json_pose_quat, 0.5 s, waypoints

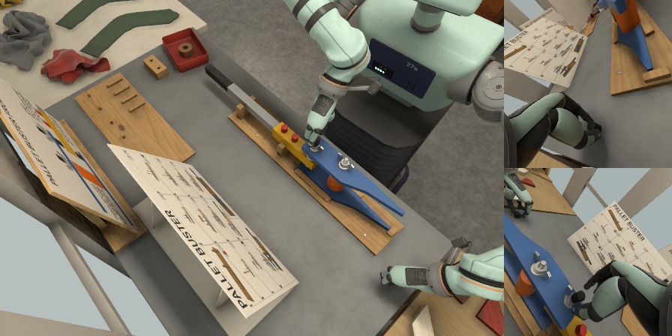R 474 -16 1012, -4 1 -100, 99 9 -4, 17, tips 13 19 104, 12 61 106, 5 36 62. L 578 308 872, 0 0 -100, -58 81 0, 4, tips 13 -28 104, 13 -52 105, 5 -37 60. Base. Camera 898 191 1669, -35 -35 -87, -69 73 -1
{"right": {"position": [0.474, -0.016, 1.012], "rotation": [0.019, -0.673, -0.740, 0.008], "gripper": 0.017, "thumb": [0.013, 0.019, 0.104], "index": [0.012, 0.061, 0.106], "middle": [0.005, 0.036, 0.062]}, "left": {"position": [0.578, 0.308, 0.872], "rotation": [0.001, -0.307, 0.952, 0.001], "gripper": 0.004, "thumb": [0.013, -0.028, 0.104], "index": [0.013, -0.052, 0.105], "middle": [0.005, -0.037, 0.060]}, "base": [0.000, 0.000, 0.000]}

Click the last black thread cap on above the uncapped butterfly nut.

{"right": {"position": [0.475, -0.040, 1.047], "gripper": 0.021, "thumb": [0.013, 0.015, 0.104], "index": [0.013, 0.064, 0.105], "middle": [0.005, 0.037, 0.062]}, "left": {"position": [0.577, 0.307, 0.954], "gripper": 0.000, "thumb": [0.014, -0.037, 0.102], "index": [0.014, -0.045, 0.103], "middle": [0.005, -0.037, 0.056]}}
